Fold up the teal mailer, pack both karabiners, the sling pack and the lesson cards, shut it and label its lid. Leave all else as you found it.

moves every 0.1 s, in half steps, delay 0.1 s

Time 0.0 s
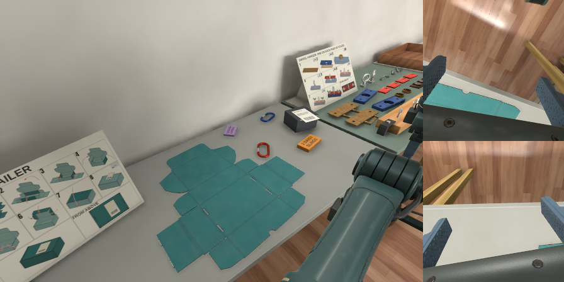C536 R634611373500600501427501432110e692563325 L551612302500600500428500431110e501570248

hold
B504500499
B514499496
B528498491
B541497487
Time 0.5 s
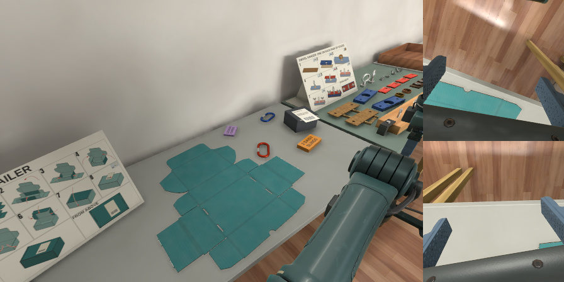C536 R633611377500600501426501433110e689563328 L549612307500600501427500432110e498570254

B551496484
B559495482
B562494481
B562494481
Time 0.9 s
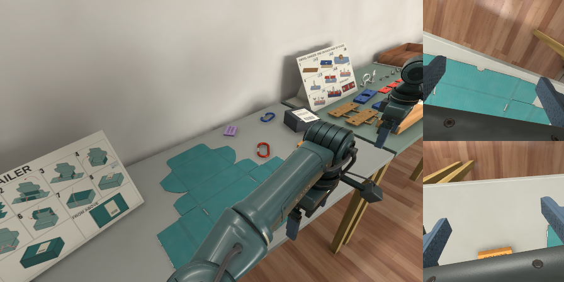C536 R626611392500600501423501436110e682563339 L539612326500600500424500435110e488570271

B560495481
B554496483
B544496486
B531497490
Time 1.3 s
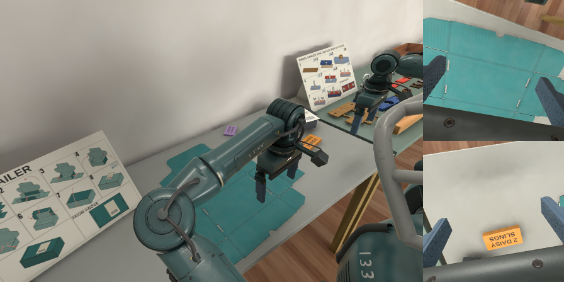C536 R619611413500600501420501440110e670563358 L528613351500600500420500440110e472570303

B518499494
hold
hold
hold
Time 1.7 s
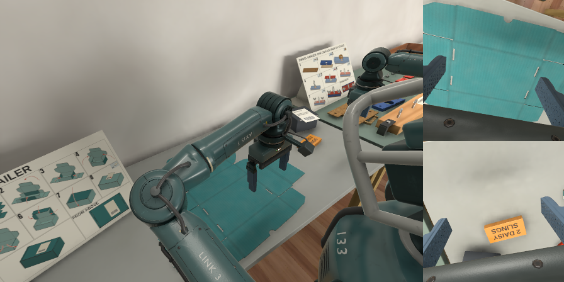C536 R618611416500600501419501441110e669563361 L527612355500600500419500441110e470570308

hold
hold
hold
hold
E505501
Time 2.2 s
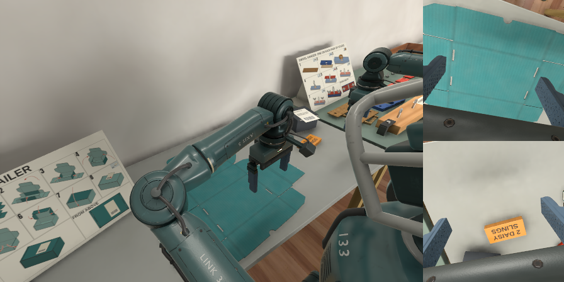C536 R618611416500600501419501441110e669563360 L527612355500600500420500441110e470570308

E526503
E553507
E574509
E574510
